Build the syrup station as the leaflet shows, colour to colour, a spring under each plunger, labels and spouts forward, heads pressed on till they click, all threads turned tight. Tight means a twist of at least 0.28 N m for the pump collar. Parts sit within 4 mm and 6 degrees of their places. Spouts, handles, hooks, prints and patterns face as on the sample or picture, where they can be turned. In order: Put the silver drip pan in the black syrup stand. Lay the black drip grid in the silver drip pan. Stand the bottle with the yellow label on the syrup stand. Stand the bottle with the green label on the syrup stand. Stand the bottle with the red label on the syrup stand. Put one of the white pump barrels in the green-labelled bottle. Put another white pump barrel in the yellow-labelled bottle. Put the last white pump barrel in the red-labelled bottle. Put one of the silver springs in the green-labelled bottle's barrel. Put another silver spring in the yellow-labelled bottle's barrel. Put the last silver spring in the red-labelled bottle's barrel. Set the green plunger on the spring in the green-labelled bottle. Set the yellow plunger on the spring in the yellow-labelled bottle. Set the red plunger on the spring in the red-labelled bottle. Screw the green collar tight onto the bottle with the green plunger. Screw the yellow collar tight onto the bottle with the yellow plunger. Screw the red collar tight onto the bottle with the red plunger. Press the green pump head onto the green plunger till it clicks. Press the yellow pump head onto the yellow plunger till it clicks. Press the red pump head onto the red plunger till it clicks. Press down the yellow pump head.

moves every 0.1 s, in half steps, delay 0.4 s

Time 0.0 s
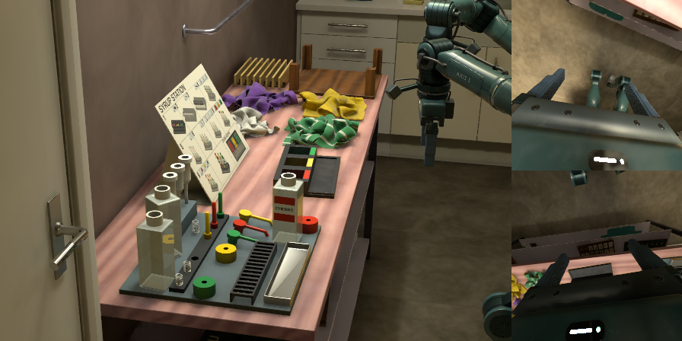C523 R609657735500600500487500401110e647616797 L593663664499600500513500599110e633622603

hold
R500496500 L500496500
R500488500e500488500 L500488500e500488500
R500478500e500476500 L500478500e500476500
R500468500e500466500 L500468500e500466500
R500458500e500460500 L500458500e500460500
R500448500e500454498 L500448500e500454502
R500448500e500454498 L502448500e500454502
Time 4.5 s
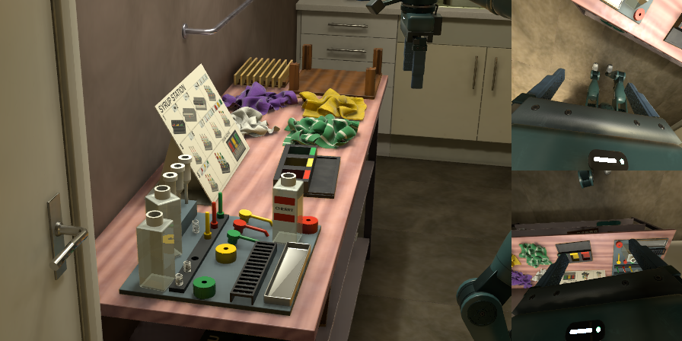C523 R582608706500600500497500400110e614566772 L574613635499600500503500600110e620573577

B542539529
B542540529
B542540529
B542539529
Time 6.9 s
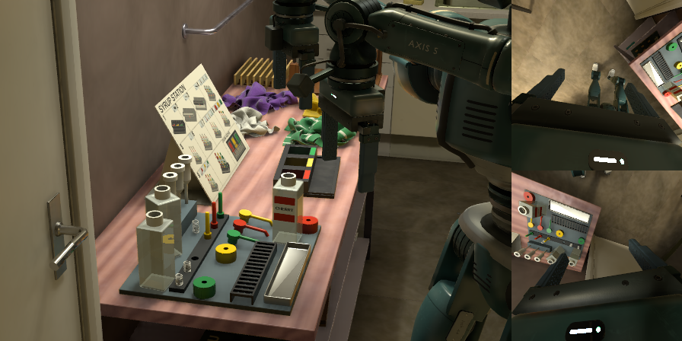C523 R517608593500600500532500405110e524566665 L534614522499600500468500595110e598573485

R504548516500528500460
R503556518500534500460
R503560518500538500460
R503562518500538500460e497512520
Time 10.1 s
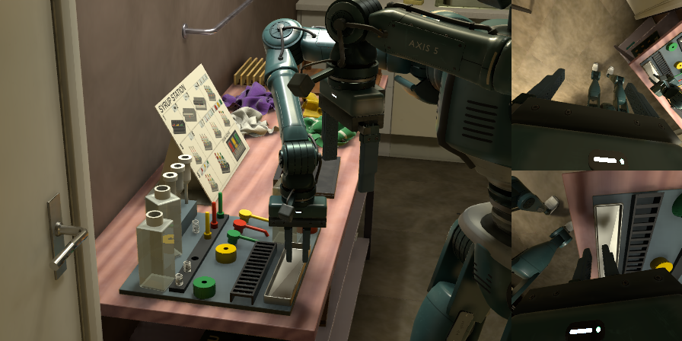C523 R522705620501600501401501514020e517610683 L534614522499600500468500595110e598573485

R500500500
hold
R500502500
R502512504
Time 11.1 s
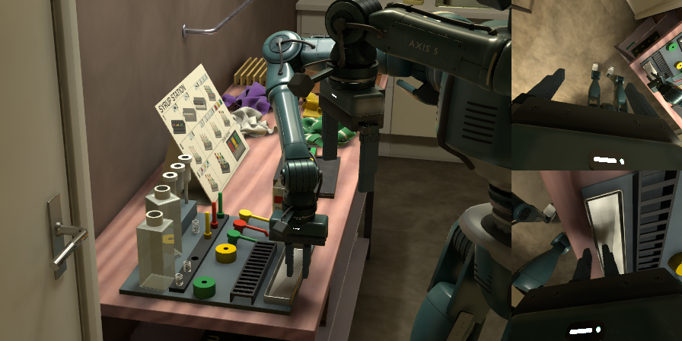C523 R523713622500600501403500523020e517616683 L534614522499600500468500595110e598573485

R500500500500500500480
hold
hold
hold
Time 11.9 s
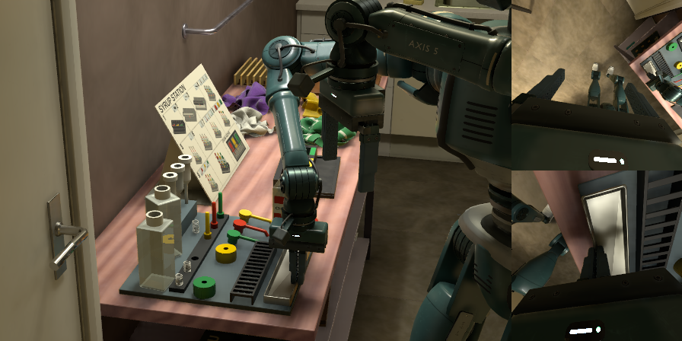C523 R523716622500600500403500523002e517617682 L534614522499600500468500595110e598573485

R498432500
R498412502e505444522
R498398504502498500500
R500394506
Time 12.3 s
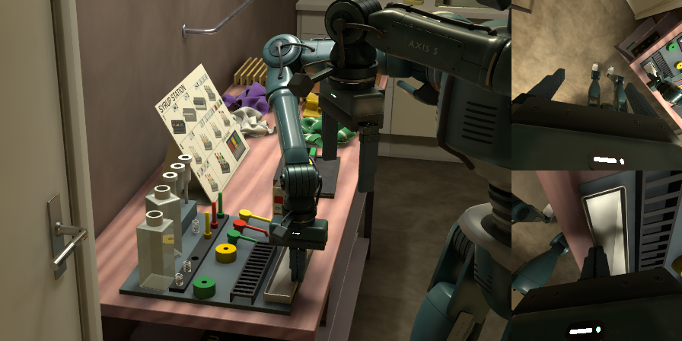C523 R523711622500600500403500523002e518615684 L534614522499600500468500595110e598573485

R500394508
R498394512
R497394520
R497400526500498500500e533460541
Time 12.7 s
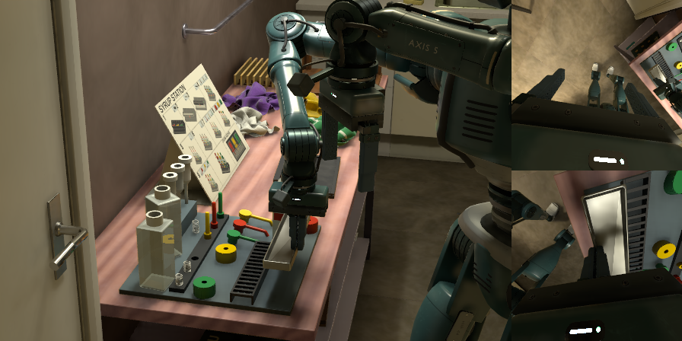C523 R522690623500600501402500522002e520603689 L534614522499600500468500595110e598573485

R497414540e541468547
R494434554
R496468572
R497498586502498498500
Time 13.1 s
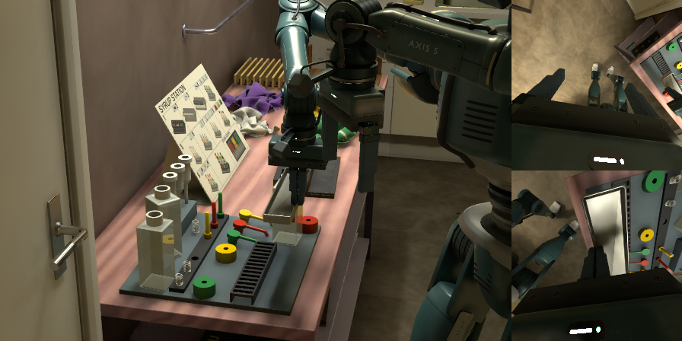C523 R522668627500600500402500521002e526593699 L534614522499600500468500595110e598572485

R499514598
R499518604
R503518606
R507520606
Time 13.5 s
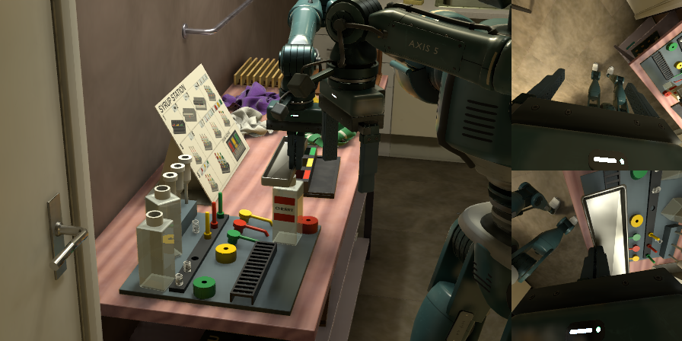C523 R522660642501600500402501520002e539595714 L534614522499600500468500595110e598573485

R509520606
R511518604502498502500e605556527
R515518604e606554517
R517520605e604548509
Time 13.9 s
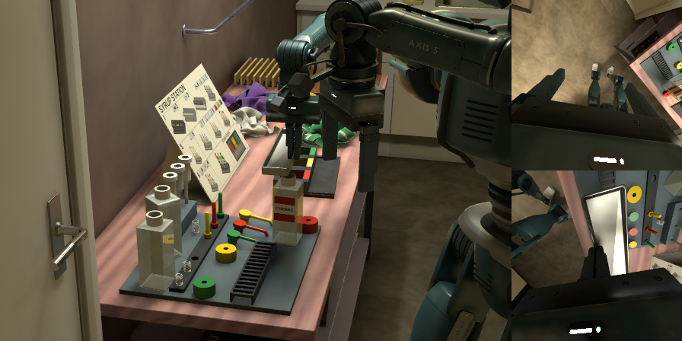C523 R522664664501600500402501520002e561607728 L534614522499600500468500595110e598573485

R519520605e596536501
R523520605504500500500e586528495
R527520605e578522490
R527518601502498500500e570516488
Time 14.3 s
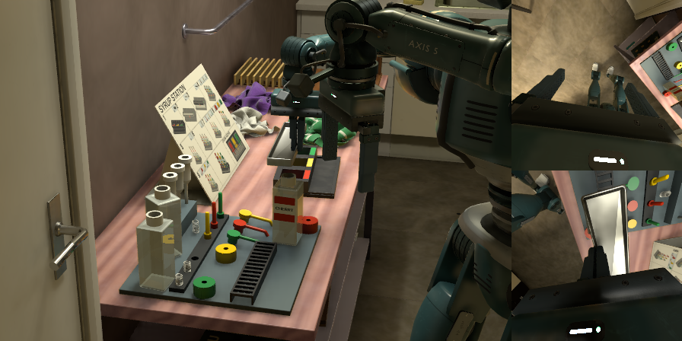C523 R526668687500600500402500519002e584619733 L534613522499600500468500595110e598573485

R529518601e560512486
R533518601e556506486
R537518597e550504485
R541518599502498500500e542498487
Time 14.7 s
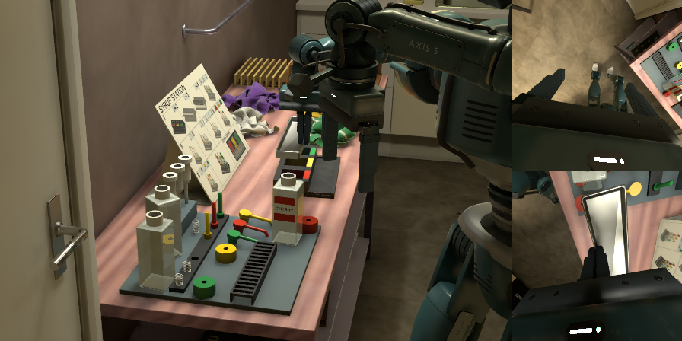C523 R531673709501600500402500518002e602624731 L534614522499600500468500595110e598573485

R541518597e538500487
R543520593e530500489
R543534585e522502491
R540552577e516510490
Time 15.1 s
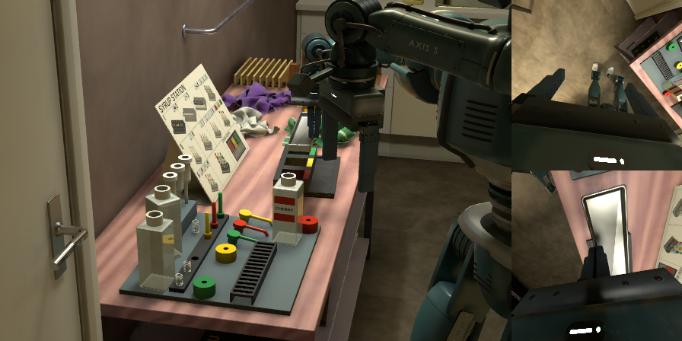C523 R540677731501600500402501517002e614625728 L534614522499600500468500595110e598573485

R530572557502498500500e506516492
R521590539e496506500
R513598522e490502504
R508594514502500500500e482514503
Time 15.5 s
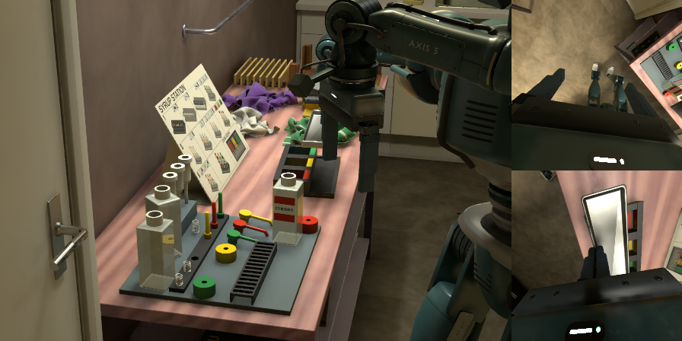C523 R549685750501600500401501517002e619626725 L534614522499600500468500595110e598573485

R504574506e484520500
R500548502e490518498
R500522500
hold
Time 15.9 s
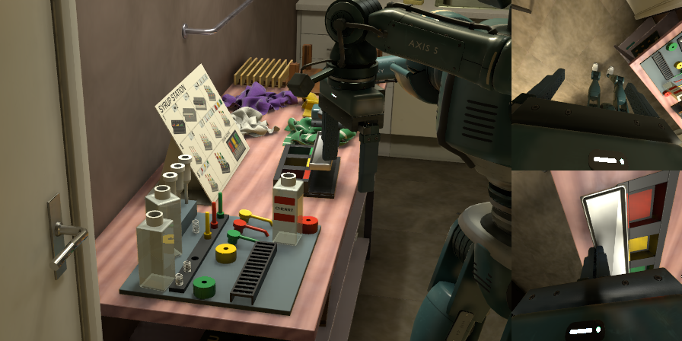C523 R552706756501600501401501516002e617629726 L534614522499600500468500595110e598573485

hold
hold
hold
R498502502502500500500
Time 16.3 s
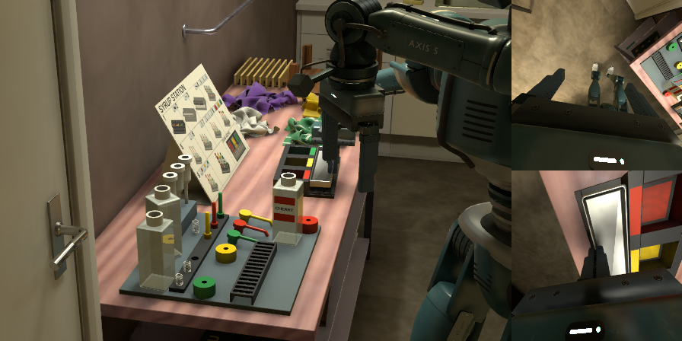C523 R552712756501600501401501516002e615631725 L534614522499600500468500595110e598573485

R498504504502500498500
R498506504
R498508502
R498512500
R498512498
R498510496
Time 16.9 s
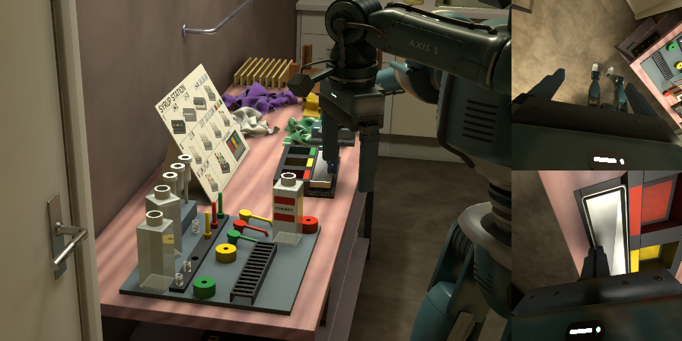C523 R552713756502600502401501516002e614631726 L534614522499600500468500595110e598573485

R498506494
R498504494498500500500
R498504496
R498504496496500502500
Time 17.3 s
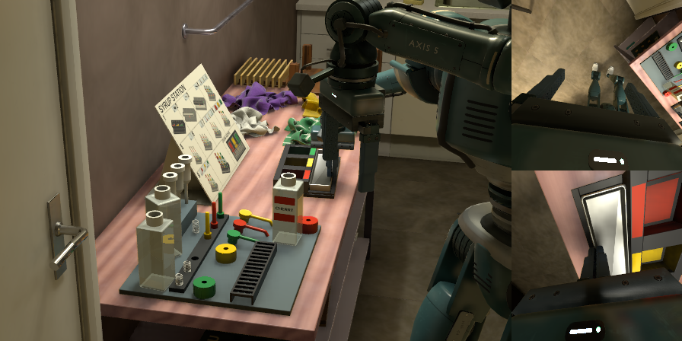C523 R552716756502600502401502516002e613632726 L534614522499600500468500595110e598573485

R500504498
R500502498498500500500
hold
hold
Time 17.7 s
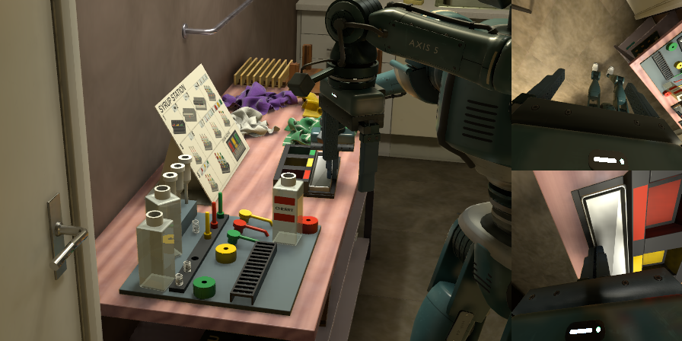C523 R552717756502600500401501516002e613632726 L534614522499600500468500595110e598573485

R500502498500500500511
hold
hold
hold
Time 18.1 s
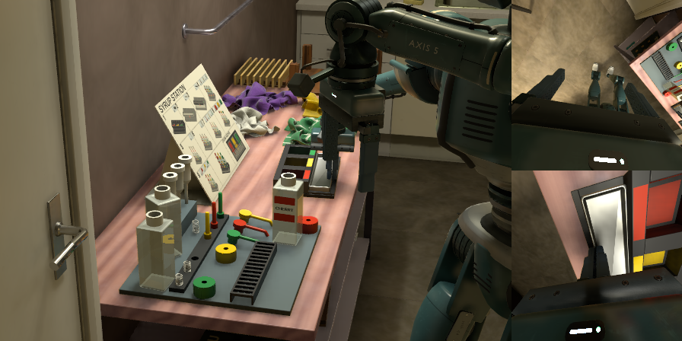C523 R552717756501600499401501516002e613632726 L534614522499600500468500595110e598573485

R500500500
hold
hold
R500480500498500500500e504496500
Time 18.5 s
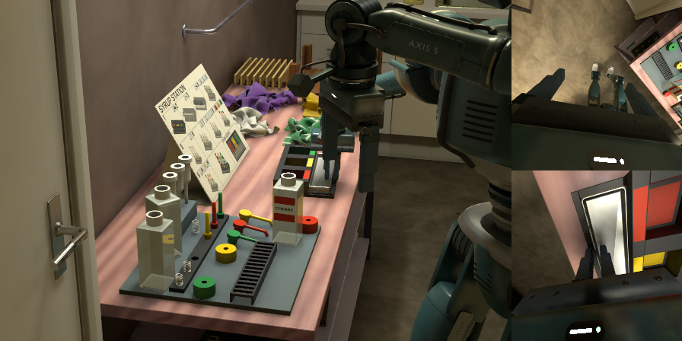C523 R552717756501600499401501516013e613632726 L534614522499600500468500595110e598573485

R496458496e508488502
R482444485496500500500e504484504
R465442473492502500500
R441446456490502502500
R426454444488502502500e460496513
R418464434488502502500e450502513
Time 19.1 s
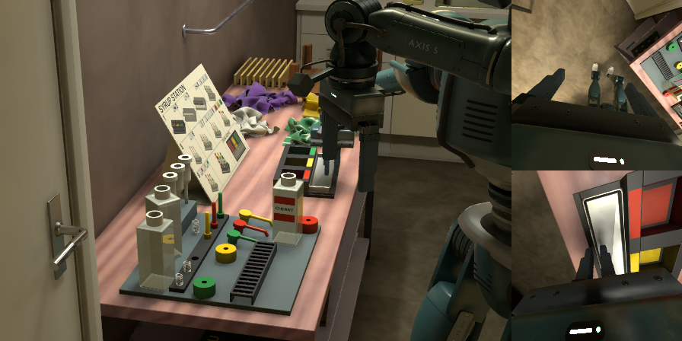C523 R551711755501600498401501516013e614630726 L534614522499600500468500595110e598573485

R416470427488502504500e446500512
R420476422488500502500e444500510
R422480418488500502500e440500508
R426484416488502504500e442496506
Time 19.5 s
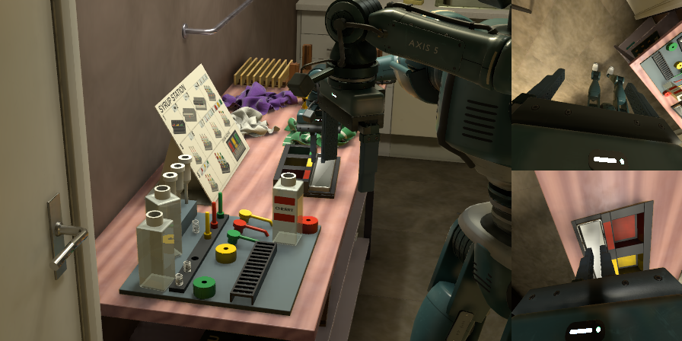C523 R538700745500600490402501517013e606629729 L534614522499600500468500595110e598572485

R429486412486502504500e442492504
R435488408488502504500
R439490404488502504500e436462506
R445492400488502504500e430440506
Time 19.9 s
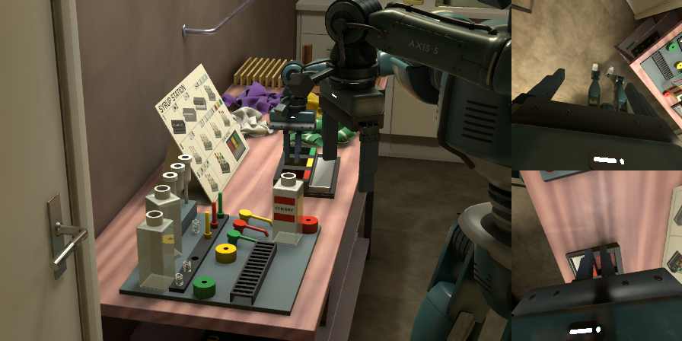C523 R520695728498598482402502518013e593628731 L534614522499600500468500595110e598573485

R449494396486502502500e424434500
R457496393486502502500e422444492
R461496391488502504500e426452488
R469498387488500504500e431462480
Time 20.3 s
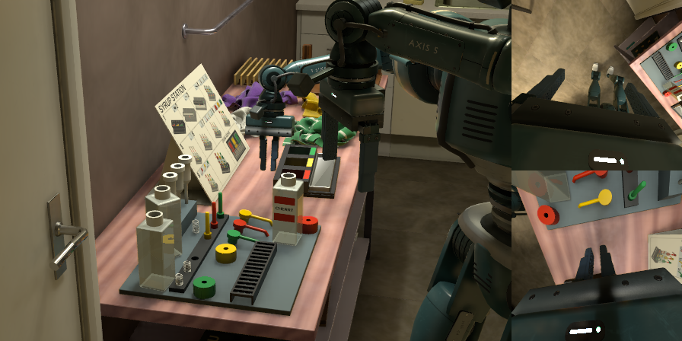C523 R506692707496596473402501519013e579620732 L534614522499600500468500595110e598572485

R473500385486500504500e435474476
R479504385486502504500e439488474 Le500500500
R485506386486502504500e443496470
R494512382486502504500e441500464
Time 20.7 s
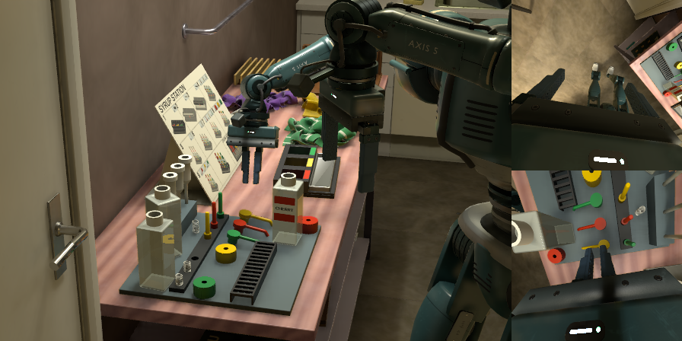C523 R497691684494594465402501520013e562609729 L534614522499600500468500595110e598573485

R493512384488502504500e443502462
R499520386488500504500e443512458
R505528392488500504500
R509540404488502504500
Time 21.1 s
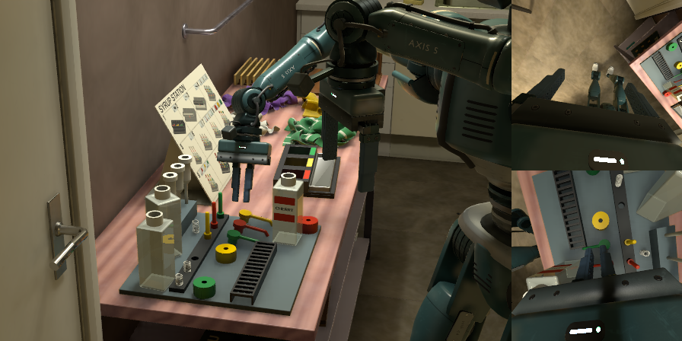C523 R493692659492590456402501521013e549608722 L534613522499600500468500595110e598572485

R508548420488502504500
R507550450492502502500
R503542478496500502500
R500526494
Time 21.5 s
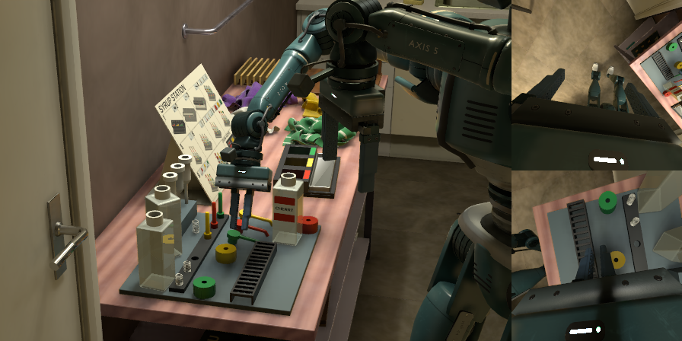C523 R493697635489585449402501522013e536611712 L534614522499600500468500595110e598573485

hold
hold
hold
hold
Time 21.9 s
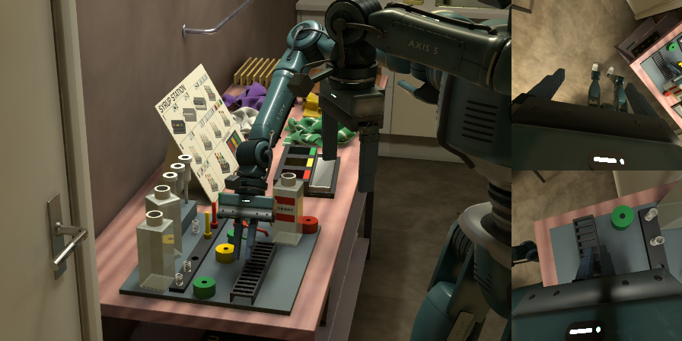C523 R494707626488582445403501523013e531615706 L534614522499600500468500595110e598573485

hold
R500500502
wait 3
R512500502
R524500505
R538498505
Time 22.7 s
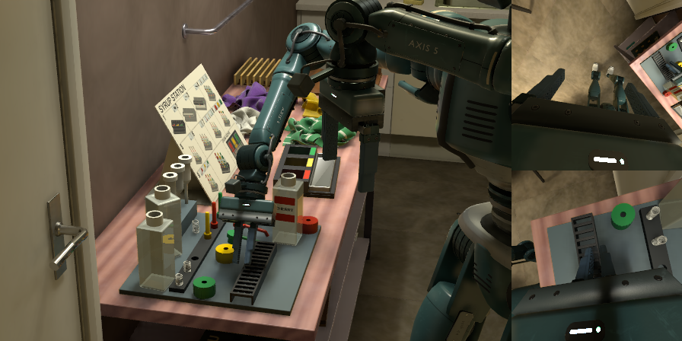C523 R494707626488582445403501523013e531616706 L534614522499600500468500595110e598573485

R548498505e519500521
R542498505e521502523
R530500505
R514500500498500500500
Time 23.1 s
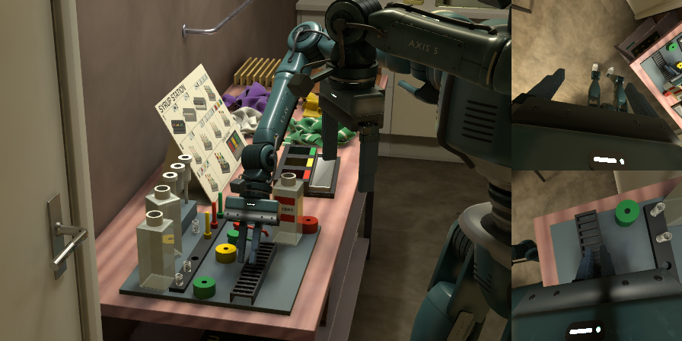C523 R499707627488582445403501523013e533615708 L534614522499600500468500595110e598573485

hold
hold
hold
R498510502
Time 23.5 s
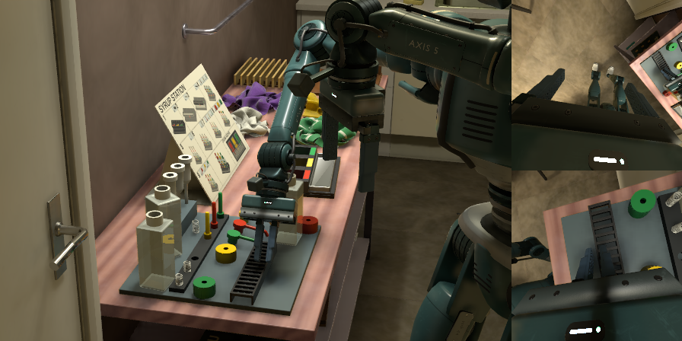C523 R506707628487582444403501523013e536615711 L534614522499600500468500595110e598573485

R498520502
R500524502
R500522500
R502514500
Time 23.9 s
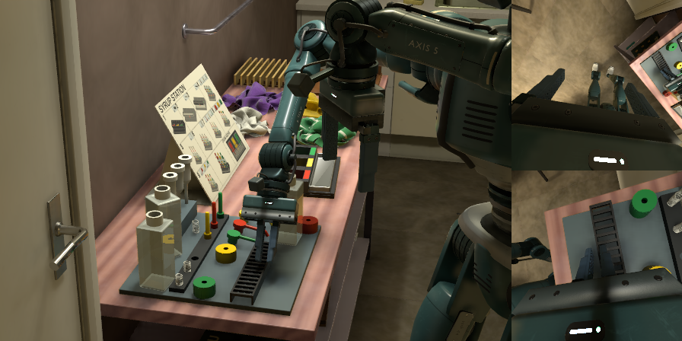C523 R505708628487582444403501523013e536615711 L534614522499600500468500595110e598573485

hold
R500502502502500500500
hold
hold
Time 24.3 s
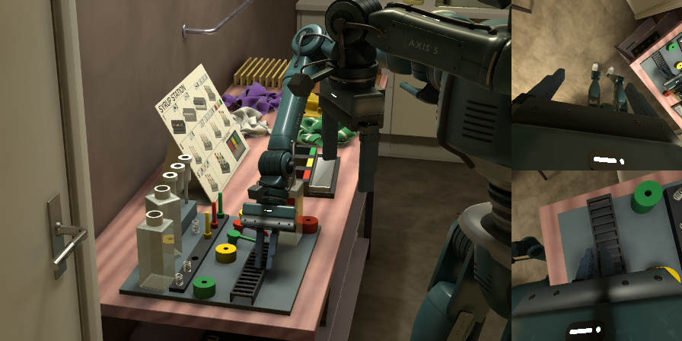C523 R505712628487582444403501523013e535617710 L534614522499600500468500595110e598573485

R500502502500500500487
hold
hold
hold
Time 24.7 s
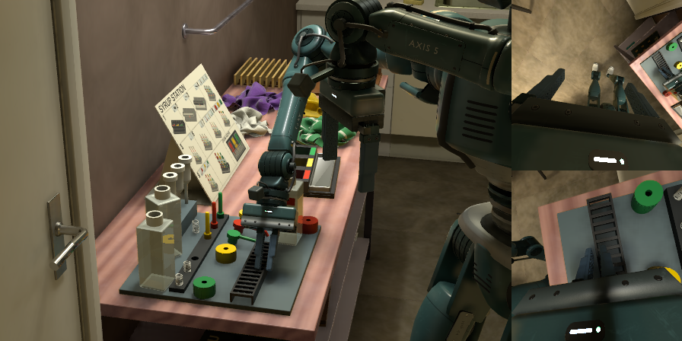C523 R505712628487582444403500523013e534617710 L534614522499600500468500595110e598573485

hold
hold
Re510514506
R502502500e516522510
Re520526513
